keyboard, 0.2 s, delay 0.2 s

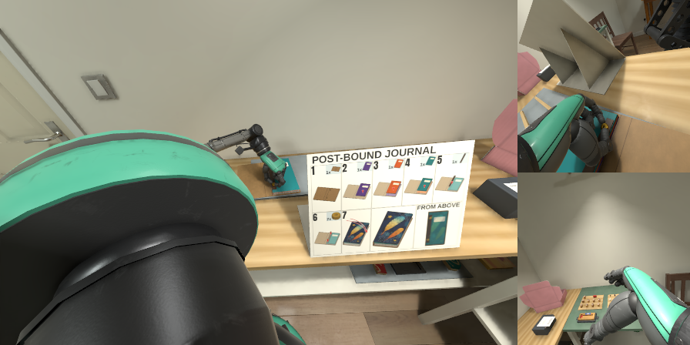R 513 -36 -268, 34 60 73, 94 -24 -24, 96, tips 15 -12 123, 21 106 124, 4 106 125, -13 107 122, -28 104 102. L 21 502 494, -2 99 -15, -79 7 61, 3, tips 18 -34 106, 19 -59 108, 7 -45 63, -10 -43 56, -22 -42 51. Base. Head 58 38. Camera 532, -5 65 75, 100 8 0

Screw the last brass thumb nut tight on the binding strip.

L> d1 f1 w1 q15 z6 thumb 0 1 0 index 0 -3 0 middle 0 1 6 ring 0 1 4 little 0 2 3
